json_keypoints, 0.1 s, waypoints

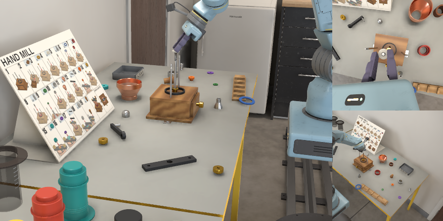R 558 115 983, 56 20 -80, 34 -94 1, 21. Base. Camera 232 1560 1312, 23 -91 -35, -97 -25 2
{"arm": {"points": [490.9, 91.0, 1079.3, 551.3, 133.9, 982.7, 565.4, 95.5, 983.1]}, "base": [0.0, 0.0, 0.000]}

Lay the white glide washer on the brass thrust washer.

{"arm": {"points": [491.9, 90.6, 1049.9, 554.7, 124.5, 952.9, 562.0, 104.7, 953.0]}}
